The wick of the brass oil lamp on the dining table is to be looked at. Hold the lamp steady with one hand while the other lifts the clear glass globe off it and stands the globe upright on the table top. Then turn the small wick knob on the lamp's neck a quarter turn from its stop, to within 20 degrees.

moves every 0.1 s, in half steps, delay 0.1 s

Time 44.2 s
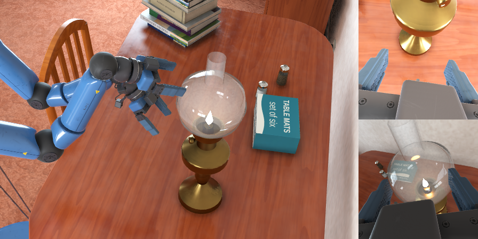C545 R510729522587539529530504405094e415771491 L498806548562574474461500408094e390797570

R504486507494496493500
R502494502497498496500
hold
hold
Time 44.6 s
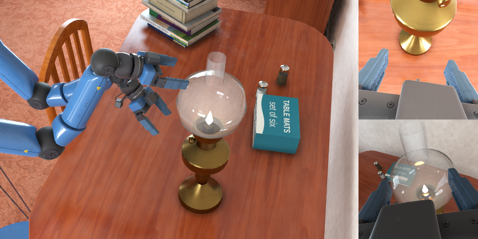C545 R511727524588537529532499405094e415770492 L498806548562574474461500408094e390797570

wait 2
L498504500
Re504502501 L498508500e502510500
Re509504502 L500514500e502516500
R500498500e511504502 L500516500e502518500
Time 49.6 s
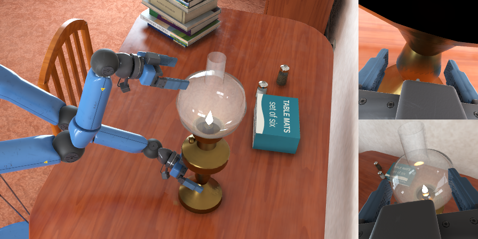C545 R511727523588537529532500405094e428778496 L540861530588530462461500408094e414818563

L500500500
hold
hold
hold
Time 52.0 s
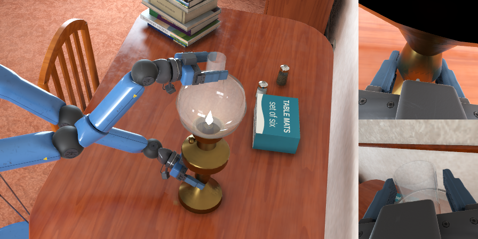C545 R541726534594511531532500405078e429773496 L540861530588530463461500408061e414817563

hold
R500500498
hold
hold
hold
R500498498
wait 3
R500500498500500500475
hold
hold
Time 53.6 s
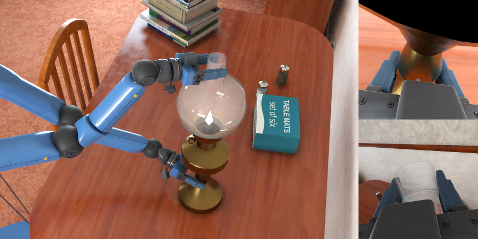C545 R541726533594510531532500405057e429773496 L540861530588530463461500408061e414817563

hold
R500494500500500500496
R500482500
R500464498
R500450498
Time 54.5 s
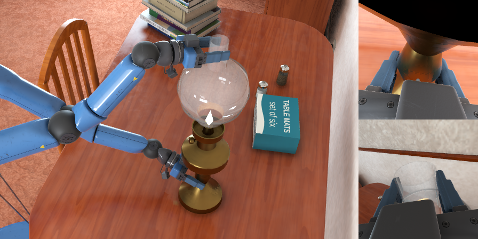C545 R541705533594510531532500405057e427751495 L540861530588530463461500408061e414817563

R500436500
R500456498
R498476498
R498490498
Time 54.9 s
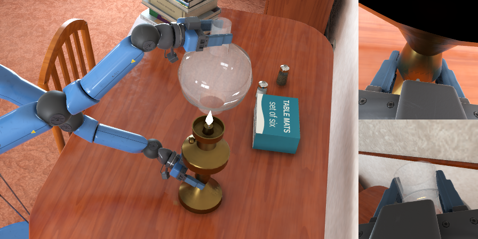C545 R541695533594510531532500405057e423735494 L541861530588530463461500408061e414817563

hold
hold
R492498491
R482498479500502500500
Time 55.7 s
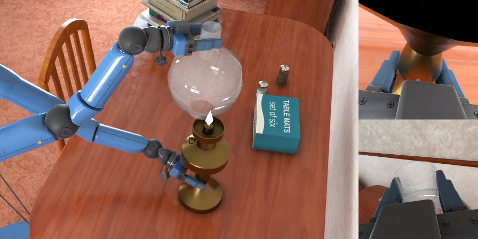C545 R530695523595511528528500404057e429753493 L540861530588530463461500408061e414817563

R426508427500508500500
R428518429500506500500
R436538435500506498500
R444560444500508498500
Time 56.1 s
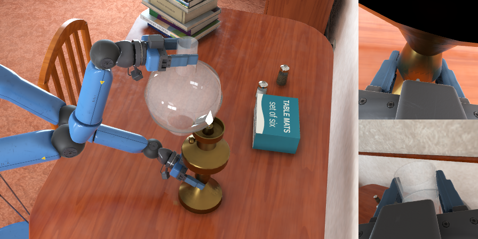C545 R514700508597511523524500403057e431769488 L540861530588530463461500408061e414817563

R454578454500508500500
R464588462
R474594473502504500500
R479598478500504500500
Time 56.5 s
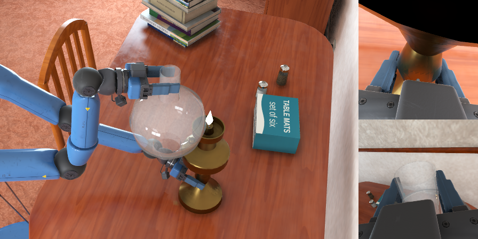C545 R506718499598510519519500402057e429790484 L540861530588530463461500408061e414817563

R484600483500504500500
R487602486500504500500
R490602490
R490600490500502500500
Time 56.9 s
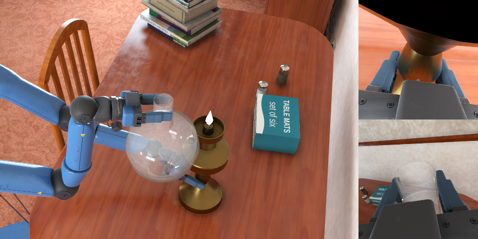C545 R503741496598510517517500401057e421811482 L540861530588530463461500408061e414817563

R489600488500504502500
R489602488500504502500
R490600490
R488600490500502500500
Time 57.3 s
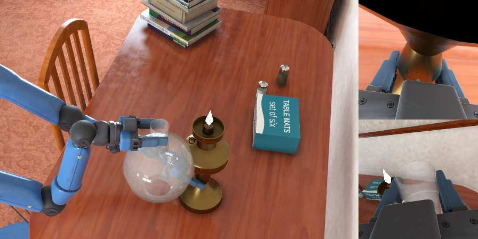C545 R500764494598510515515500401057e408830479 L540861530588530463461500408061e414817563

R487600488500504500500
R489600488
R489600488500502502500
R490600490500504502500
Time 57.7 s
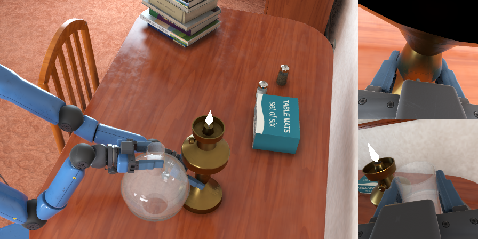C545 R498786491599510513513500401057e391844475 L540861530588530463461500408061e414817563

R492600491
R493598493
R495584495
R498568498
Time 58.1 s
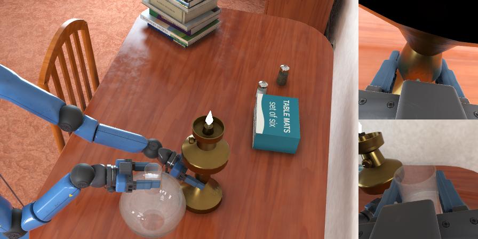C545 R496806490599510511511500401057e379850473 L540861530588530462461500408061e414817563

R500546500
R500530500
R500518500
R500514500
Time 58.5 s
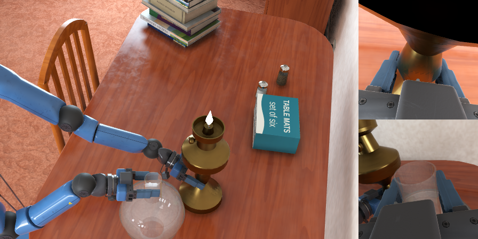C545 R496816490599511511511500401057e372853472 L540861530588530462461500408061e414817563

R500508500
hold
hold
R500502500500500500529
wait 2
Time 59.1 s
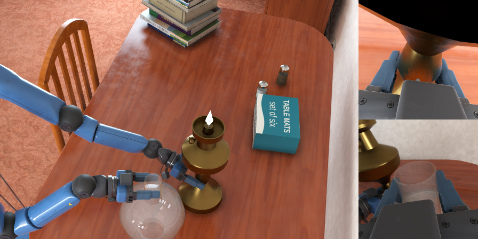C545 R496817490599510511511500401057e372853472 L540861530588530462461500408061e414817563

hold
hold
hold
R496494499
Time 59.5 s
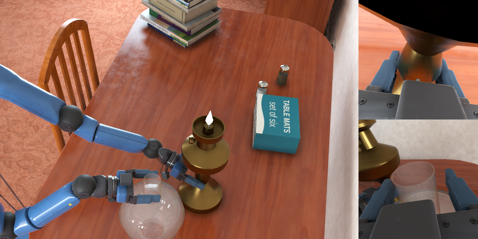C545 R497817490599511511511500401086e372853472 L540861530588530462461500408061e414817563

R487486498
R477474497
R464460495
R458446506
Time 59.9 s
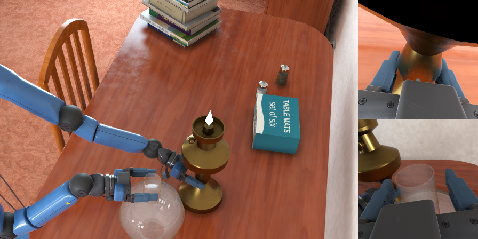C545 R493813489599510511511500401086e371854472 L540861530588530462461500408061e414817563

R462436524500500498500
R485440548501498496500
R519456572501496494500
R544476585501496494460
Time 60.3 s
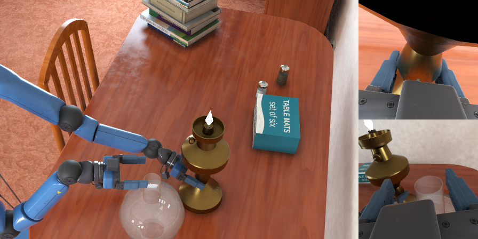C545 R487800497599508512512500401086e376851477 L540861530588530463461500408061e414817563

R554488585501496494460
R559500580501494494460
R564514575501494494461
R562522563501496494500
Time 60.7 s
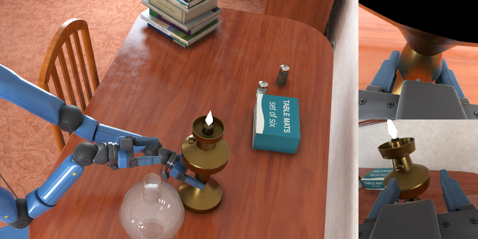C545 R500798515599503516516500401054e385846484 L540861530588530463461500408061e414817563

R553526552
R542522538502498498500
R529516525
R517510511500498498500
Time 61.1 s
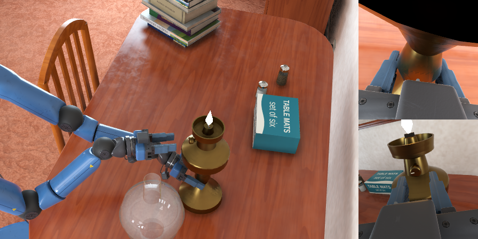C545 R510803526599501517517500401036e389843488 L540861530588530463461500408061e414817563

R505504503
hold
hold
hold
R512502500
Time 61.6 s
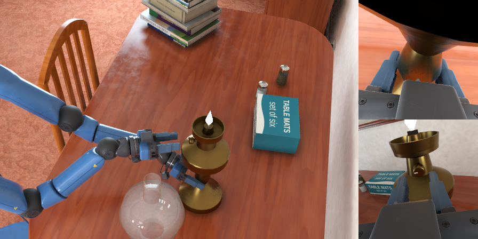C545 R512804527598500518518500402036e390842488 L540861530588530463461500408061e414817563

R527504501
R533504503500498500500
R533502503
R529502504
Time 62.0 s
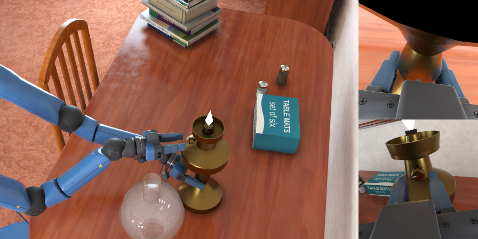C545 R518805528598500519519500402036e394839489 L540861530588530463461500408061e414817563

R521500504
R511500502
hold
hold
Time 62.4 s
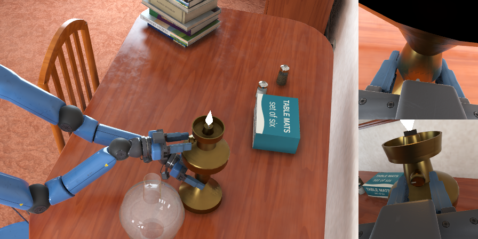C545 R521805529598500519519500402036e396837489 L540861530588530463461500408061e414817563

R500500500500500500464
hold
hold
hold
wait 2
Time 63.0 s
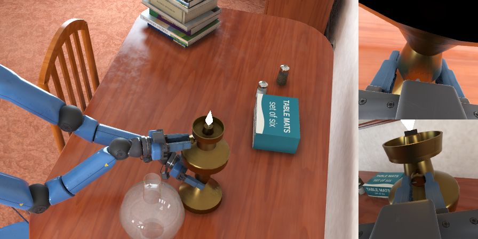C545 R521805529598500519519500402024e396837489 L540861530588530463461500408061e414817563

R502498498502500502500
R502498498513500503500
R502498498527500505500
R502498498551500508500
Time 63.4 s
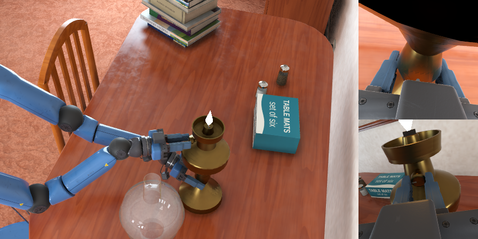C545 R521805529598500519519510402024e396837489 L540861530588530463461500408061e414817563

R502498498574500514500
R502498498587500515500
R502500498591502516500
R502500498591502518500
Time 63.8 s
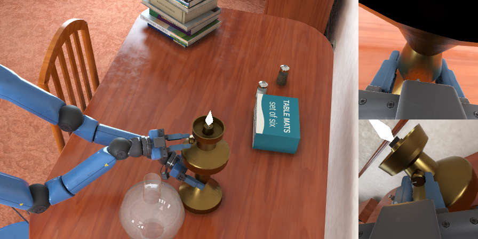C545 R521805529598500519514567427024e396837490 L540861530588530463461500408061e414817563

R502500498591500518500
R501500496589500517500
R501500496582500514500
R501500496563502510500
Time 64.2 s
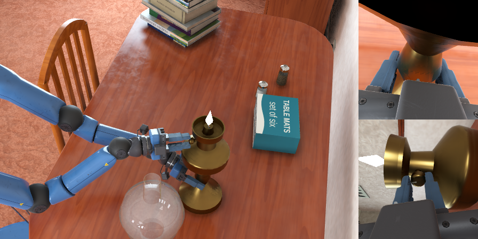C545 R521804529598501519503599483024e396837490 L540861530588530463461500408061e414817563

R501502496540502506500
R501502496519500502500
hold
hold
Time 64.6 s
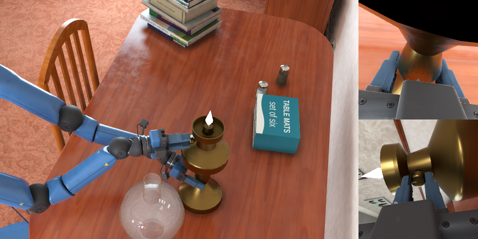C545 R521804529598501519499600501024e396837489 L540861530588530463461500408061e414817563

R501502496502502500510 L500500500500500500524
R501502496502502500507
hold
R501502496500500498500
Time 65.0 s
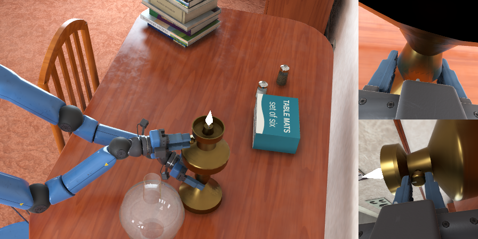C545 R521804529598501519499600502028e396837490 L540861530588530463461500408079e414817563

hold
R500500500
R498498500 L496498501
R488498500 L489496504500502500500
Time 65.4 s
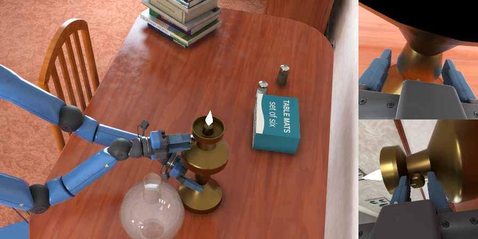C545 R522805528598500519500600502031e396837489 L541861530588530463461500408085e414817563

R479498496 L479494508
R467488490 L462492516
R456474484500500500540 L444490524
R447456478500500500540 L427486531
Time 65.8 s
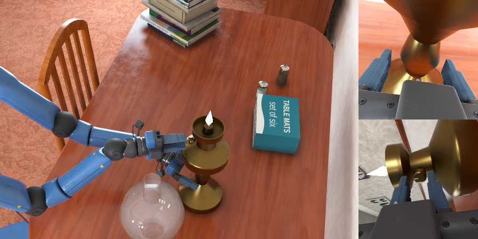C545 R515802526598500519500600502031e392840488 L532860533587531462460500408085e402832566

R446444474500500500540 L419482535
R452446475500502500540 L427484531
R459456478500502500540 L440486524
R472470485500500500540 L458490517
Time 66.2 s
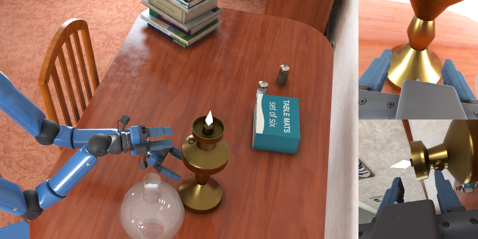C545 R504791521598500519500600502067e390843487 L516856540587531462460500408085e386845570

R483480489500500500527 L475494509
L489496504
hold
hold
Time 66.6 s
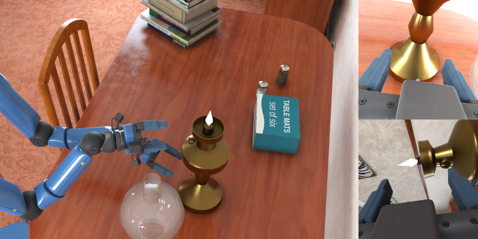C545 R502789520598500519500600502094e389843486 L513856542587530462460500408085e382847571

R500498500
L500500500500498500500
hold
hold
hold
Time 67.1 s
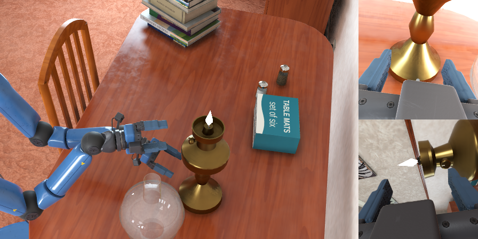C545 R502788520598500519500600502094e389843486 L513856542588530463461500408085e382847571

hold
hold
hold
hold
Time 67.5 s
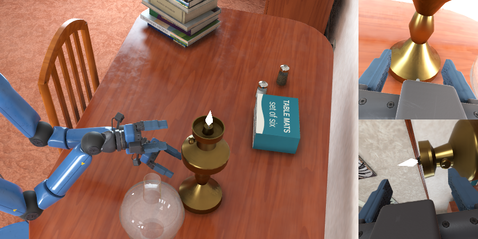C545 R502788520598500519500600502094e389843486 L513856542588530463461500408085e382847571

hold
hold
hold
hold
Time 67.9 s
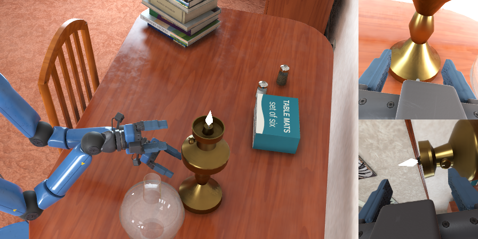C545 R502788520598500519500600502094e389843486 L513856542588530463461500408085e382847571

done
